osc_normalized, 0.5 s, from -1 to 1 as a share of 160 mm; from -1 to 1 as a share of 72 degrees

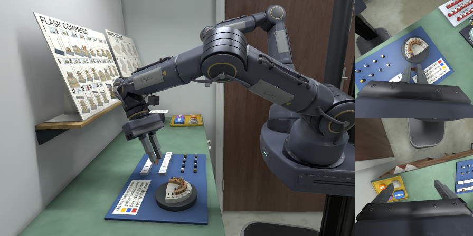R 410 -204 258, 0 0 -100, 0 100 0, 110. L 523 299 103, -43 26 -87, 52 85 0, 14. Camera 325 804 368, 24 -93 -27, -97 -23 -5

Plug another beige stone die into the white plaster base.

[-0.001, 0.004, 0.001, 0.000, 0.000, 0.000, -1.00, -0.333, 0.383, -0.026, 0.000, -0.002, 0.566, 1.00]
